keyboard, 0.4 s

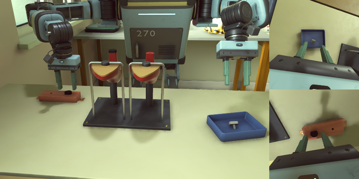R -266 379 888, -1 100 -1, -99 -1 11, 46. L 306 291 703, -4 87 -48, -100 0 8, 46. Base. Camera 436, -1 41 91, 100 1 0

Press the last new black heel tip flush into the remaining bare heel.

R> f16 s1
